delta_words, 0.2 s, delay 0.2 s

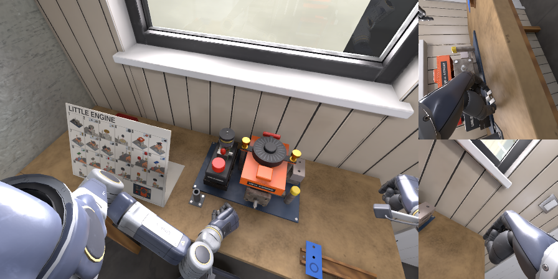R 489 501 233, 19 91 37, 39 -41 83, 0, tips 21 44 80, 17 48 125, 6 44 74, -10 40 66, -22 38 60. L 43 685 244, -18 64 75, -97 0 -23, 17, tips 14 -25 124, 15 -70 126, 6 -44 69, -10 -41 61, -21 -40 56. Base. Camera 689, 0 76 65, 100 0 0

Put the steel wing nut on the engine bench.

R right 0t500500500i499501500m500500501r500500500l500500500 L right 1 up 20 close 15t500494499i501506499m500500500r500500500l500500500 B500500500
